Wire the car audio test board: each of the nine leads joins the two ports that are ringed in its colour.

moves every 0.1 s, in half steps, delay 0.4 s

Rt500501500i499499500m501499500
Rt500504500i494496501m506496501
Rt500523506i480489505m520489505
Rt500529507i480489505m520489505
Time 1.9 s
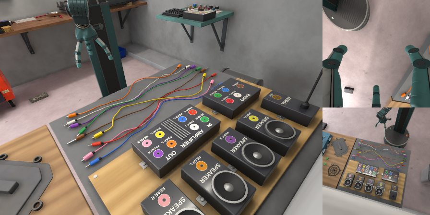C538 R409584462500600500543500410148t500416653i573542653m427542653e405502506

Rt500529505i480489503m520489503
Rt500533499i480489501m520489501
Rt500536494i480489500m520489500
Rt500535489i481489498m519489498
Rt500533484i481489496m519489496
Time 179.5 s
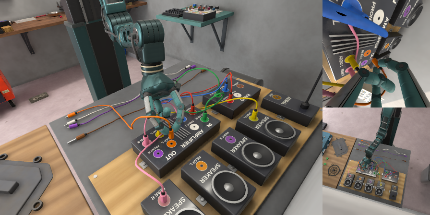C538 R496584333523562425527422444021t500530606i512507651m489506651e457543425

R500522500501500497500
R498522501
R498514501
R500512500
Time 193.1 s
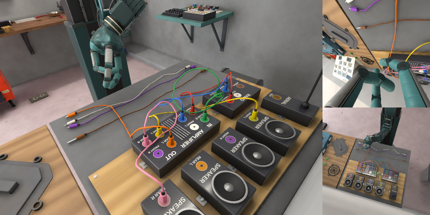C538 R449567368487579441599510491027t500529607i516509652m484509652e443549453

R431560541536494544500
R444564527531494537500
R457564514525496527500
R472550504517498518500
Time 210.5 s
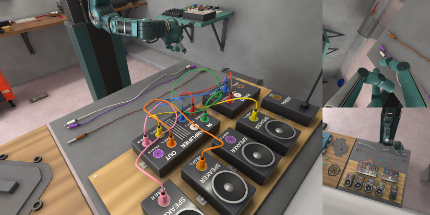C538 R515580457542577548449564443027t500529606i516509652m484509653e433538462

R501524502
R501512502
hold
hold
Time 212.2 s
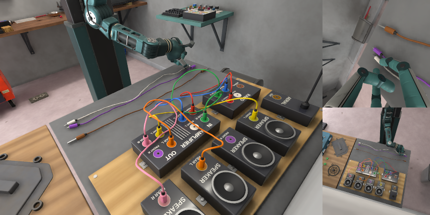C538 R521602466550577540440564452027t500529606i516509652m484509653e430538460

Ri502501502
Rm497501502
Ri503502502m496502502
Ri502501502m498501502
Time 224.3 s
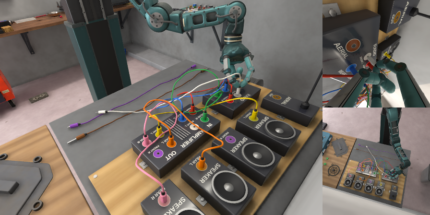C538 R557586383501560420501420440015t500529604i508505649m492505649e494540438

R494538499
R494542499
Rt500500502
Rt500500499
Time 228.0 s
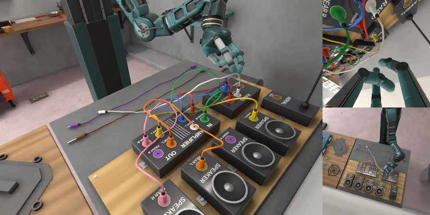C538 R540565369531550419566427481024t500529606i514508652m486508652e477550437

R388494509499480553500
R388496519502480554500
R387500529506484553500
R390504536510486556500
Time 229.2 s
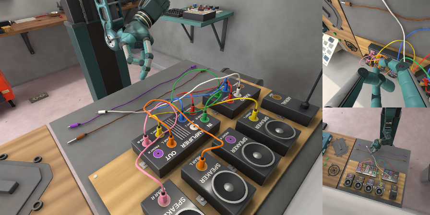C538 R471567378494577437594526523024t500529606i514508652m486508652e443559453

R446568523525504541500
R460562512521504532500
R476548504517504522500
R487534499512502514500
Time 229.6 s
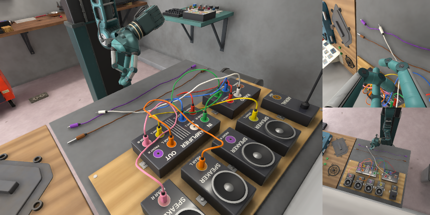C538 R453579388465581453579552532024t500529606i514508652m486508652e436559459

R494520499504502507500
R497508499
R500502500500500500500
hold
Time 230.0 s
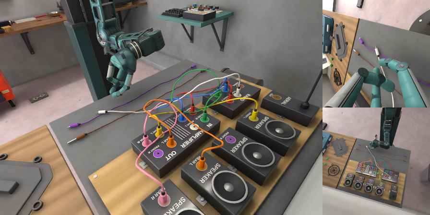C538 R445590391446577466567564538024t500529606i514508652m486508652e437559458

hold
hold
R490508485501514497500
R479516471502530496500
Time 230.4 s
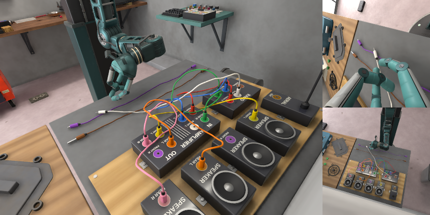C538 R444592391444576467566565539024t500529606i514508652m486508652e437559458

R474518464502536496500
R475520469501536494500
R474526479501532494500
R475530490501524497500
R479528497501516497500
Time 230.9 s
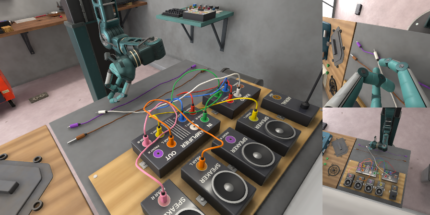C538 R441595387442578476572563530024t500529606i514508652m486508652e443559453

R487524499501510497500
R494520499500504500500
R499514498
R500506500500500500500
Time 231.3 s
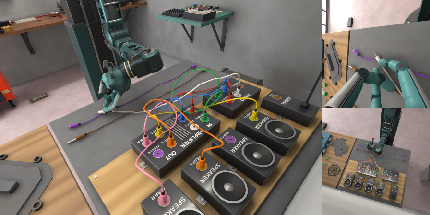C538 R437600384440579488578561516024t500529606i514508652m486508652e447559447

hold
R500500500
hold
Ri490494498m510494498
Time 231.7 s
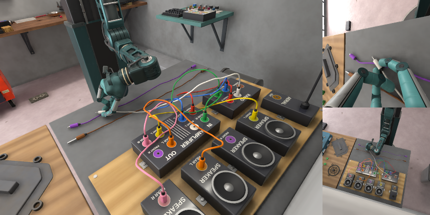C538 R435604383440580491579560512024t500529606i514508652m486508652e447559446

Ri483490490m517490490
Rm509495497
Ri484491489m517490489
Ri485492491
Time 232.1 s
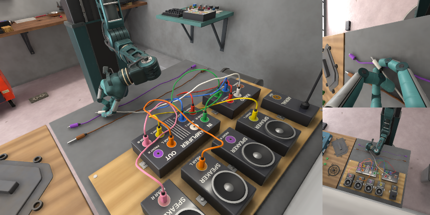C538 R435604383441580491579560512024t500529606i513508652m486508652e447559445

Rt500500499i487493492
Rt500500498
Rt500500499
hold
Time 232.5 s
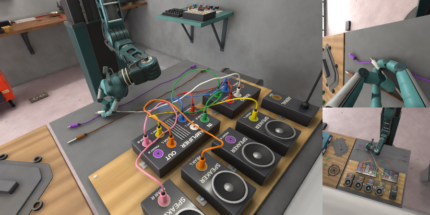C538 R435604383441580491579560512020t500529606i510506651m488507653e447559445

hold
R500484500498498497500
R502466496495494492500
R510440489492490484500
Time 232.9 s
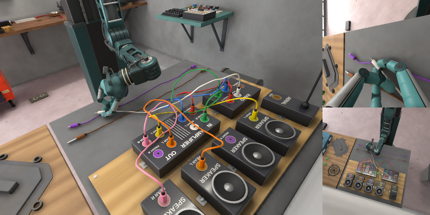C538 R435604383441580491579560512020t500529605i510506651m488507652e447559445

R520420482487488477500
R533408471483486470500
R544404461481484467500
R553406453480484465500
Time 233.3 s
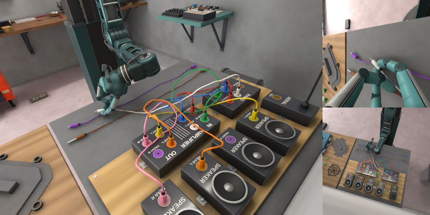C538 R435599383445582487581557513020t500529605i510506651m488507652e446559448

R558412450479484464500
R568424446478486459500
R575438443479488457500
R583454441482490454500
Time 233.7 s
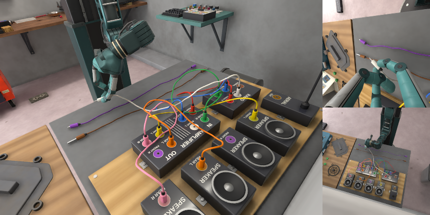C538 R444580376466590472591539516020t500529605i510506651m488507652e447559446

R592470440487492451500
R598488441492496448500
R601502446499498448500
R602514455508502447500
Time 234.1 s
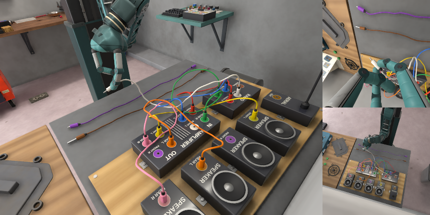C538 R460565363498590456597513521020t500529605i510506651m488507652e453557435

R598524464518504447500
R592534473525504450500
R585542480529504453500
R575548487532504455500
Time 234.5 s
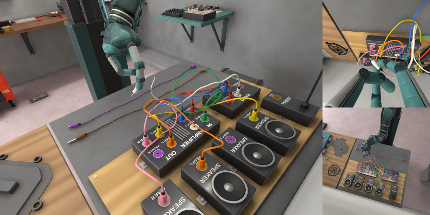C538 R482562351531583453594478524020t500529605i510506651m488507652e457553426

R565554493536502457500
R547556498535502465500
R530556502530502473500
R516546502521500481500
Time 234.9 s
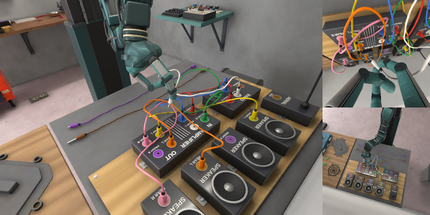C538 R500568346555575464583446515020t500529605i510506651m488507652e458551420

R506534501513500487500
R501520502
R499512503503500498500
hold
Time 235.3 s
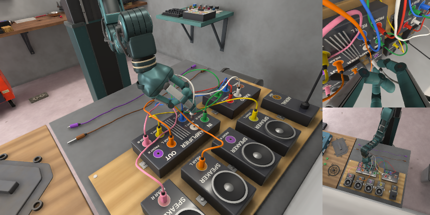C538 R512580346574564482565424497020t500529605i510506651m488507652e457548415

hold
hold
hold
R500500500
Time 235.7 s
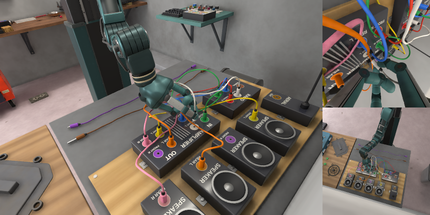C538 R512584346577562485561421493020t500529605i510506651m488507652e456548415

hold
hold
hold
hold
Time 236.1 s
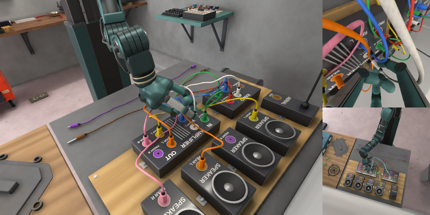C538 R512584346577562485561421493020t500529605i510506651m488507652e456548415

hold
R505498504501502497500
R507496507502502496500
R508502509
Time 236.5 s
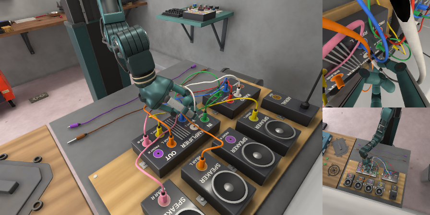C538 R512584346577562485561421493020t500529605i510506651m488507652e456548415

R507510507
R503516505
R499516498
R490512492
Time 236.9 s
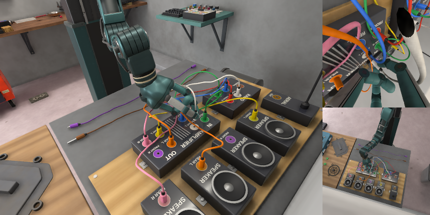C538 R513584347578561484560420492020t500529605i510506651m488507652e456549415

R482504483
R477500479
R474500479
R476500482
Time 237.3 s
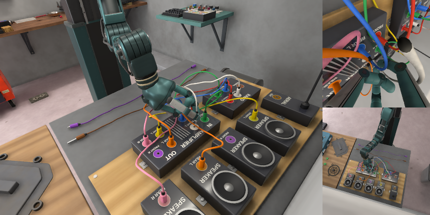C538 R514587348578560485560420492020t500529605i510506651m488507652e456549416

R479500483
R488498489
hold
R510496508
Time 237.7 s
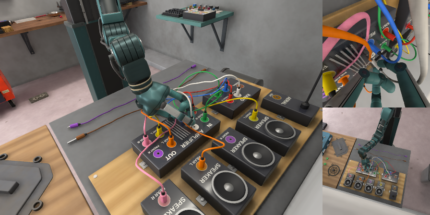C538 R509587344578560485560420492020t500529605i510506651m488507652e454548413

R522496519
R527498523
R523498521
R516500513
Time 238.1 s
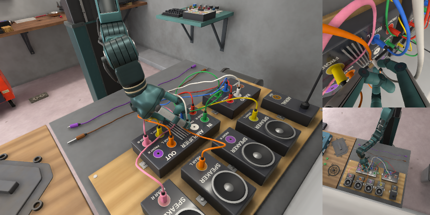C538 R507587342578560485560420492020t500529605i510506651m488507652e454547412

R507500507
R501500502
hold
hold
